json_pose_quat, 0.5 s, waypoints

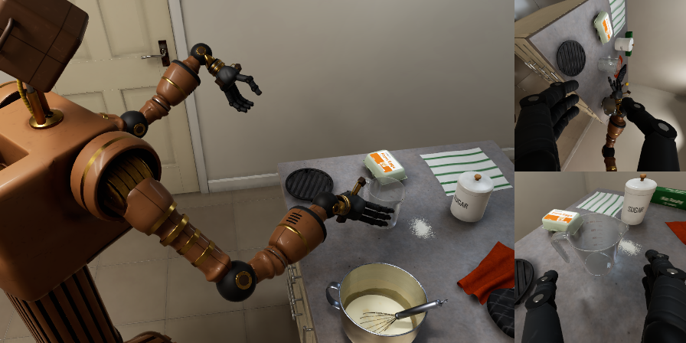R 669 -576 141, 82 -18 -54, -20 -98 2, 126, tips 0 -76 145, 23 74 147, 0 74 147, -23 74 147. L 720 -74 334, 14 -82 -56, 10 -55 83, 64, tips 0 42 145, 23 -40 147, 0 -40 146, -23 -40 147. Camera -360 -1019 1193, 58 51 -64, 62 -78 -5
{"right": {"position": [0.669, -0.576, 0.141], "rotation": [0.055, 0.875, -0.083, 0.474], "gripper": 0.126, "thumb": [0.000, -0.076, 0.145], "index": [0.023, 0.074, 0.147], "middle": [0.000, 0.074, 0.147], "ring": [-0.023, 0.074, 0.147]}, "left": {"position": [0.720, -0.074, 0.334], "rotation": [0.467, 0.880, 0.076, 0.041], "gripper": 0.064, "thumb": [0.000, 0.042, 0.145], "index": [0.023, -0.040, 0.147], "middle": [0.000, -0.040, 0.146], "ring": [-0.023, -0.040, 0.147]}}

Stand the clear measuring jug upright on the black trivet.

{"right": {"position": [0.680, -0.572, 0.130], "rotation": [0.048, 0.863, -0.079, 0.497], "index": [0.023, 0.074, 0.146], "middle": [0.000, 0.074, 0.146], "ring": [-0.023, 0.074, 0.146]}, "left": {"index": [0.023, -0.041, 0.147], "middle": [0.000, -0.040, 0.147]}}
